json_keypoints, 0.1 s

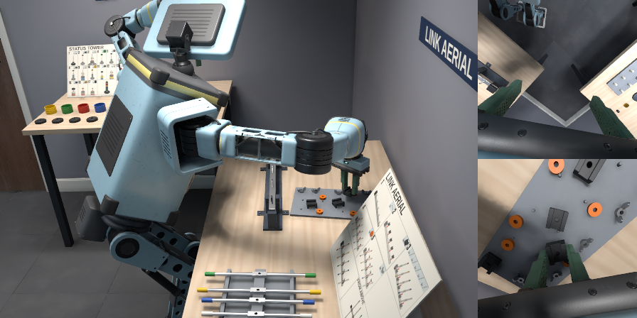R 536 -344 815, 1 0 -100, -28 96 0, 29. L 289 355 1136, 0 0 -100, 0 100 0, 110. Base. Camera -307 -1402 1628, 35 82 -46, 90 -43 -7
{"right": {"points": [534.7, -343.7, 935.3, 542.4, -367.6, 815.4, 528.7, -320.5, 815.2]}, "left": {"points": [289.5, 355.3, 1256.0, 289.4, 420.4, 1136.0, 289.4, 290.4, 1135.9]}, "base": [0.0, 0.0, 0.000]}

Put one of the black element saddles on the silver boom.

{"right": {"points": [524.8, -279.8, 949.7, 526.0, -289.9, 829.7, 522.9, -270.2, 829.7]}, "left": {"points": [289.5, 355.8, 1256.2, 289.5, 420.8, 1136.2, 289.5, 290.8, 1136.1]}, "base": [0.0, -0.1, 0.000]}
